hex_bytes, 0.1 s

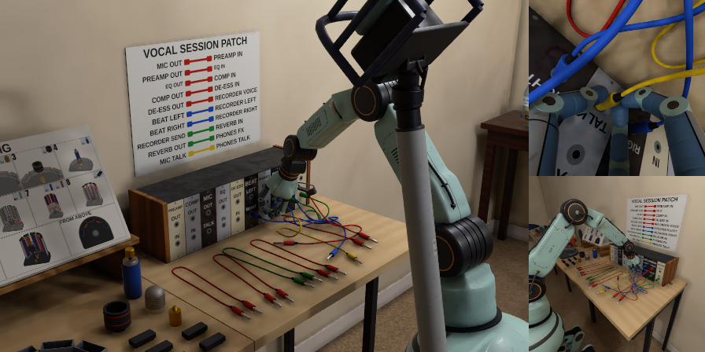R 15 732 1748, -33 89 33, -52 12 -85, 11, tips 0 -19 145, 9 8 144, -6 8 144. Base. Camera 782, 0 33 94, 100 0 0

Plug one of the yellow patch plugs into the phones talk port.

7FD8017F2800800800F07800800800800800800800800800800800800
